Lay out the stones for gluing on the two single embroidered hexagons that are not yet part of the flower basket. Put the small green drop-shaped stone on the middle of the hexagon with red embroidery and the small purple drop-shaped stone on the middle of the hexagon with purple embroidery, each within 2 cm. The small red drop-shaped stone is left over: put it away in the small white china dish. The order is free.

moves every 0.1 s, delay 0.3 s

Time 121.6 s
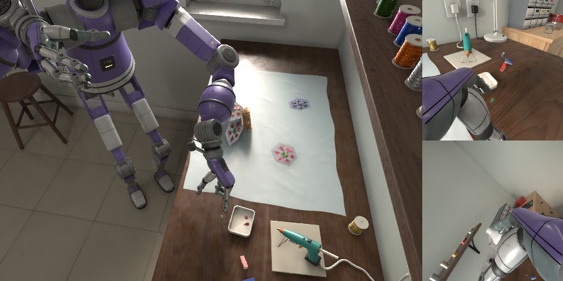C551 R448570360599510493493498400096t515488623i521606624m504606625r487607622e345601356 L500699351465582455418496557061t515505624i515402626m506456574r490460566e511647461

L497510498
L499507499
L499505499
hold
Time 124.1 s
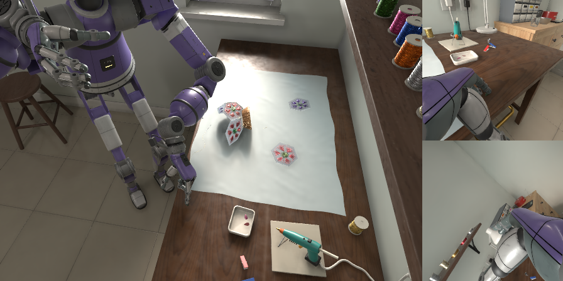C551 R448570360599510493493498400096t515488623i521606624m504606625r487607622e345602356 L469706362465582454418497557061t515505624i515402626m506456574r490460566e499661466

L491501504
L493501502
L495501502
L497501501
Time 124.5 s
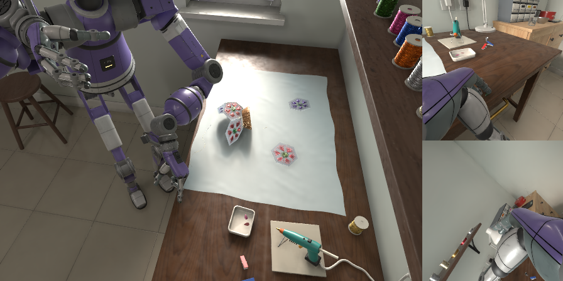C551 R448570360599510493493498400096t515488623i521606624m504606625r487607622e345602356 L463706364465582454418497557061t515505624i515402626m506456574r490460566e496664467

hold
hold
Li500501500
hold
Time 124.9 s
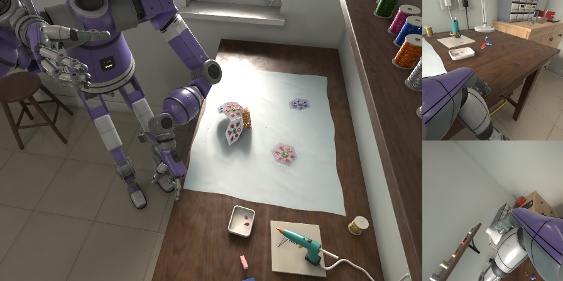C551 R448570360599510493493498400096t515488623i521606624m504606625r487607622e345602356 L461706365465582454418497557061t515505624i515402625m506456574r490460566e496664467

L500499500500500500500
L500498500i499501500
L501495500t500494500i500505500
L502492500
L503490501t499494500i500504500
L505491501t500495500i500503500
L506492501t500485501i500514501m500500498r500500498
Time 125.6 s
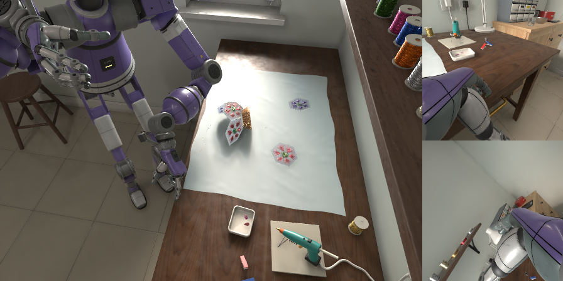C551 R448570360599510493493498400096t515488623i521606624m504606625r487607622e345602356 L462704365465582454418497557054t515500624i515407626m506456574r490460566e496664467

L506494501t500497500i500502500m500501500r500500501
L505496501t500503500m500500501r500500501
Li500494499m500500501
hold
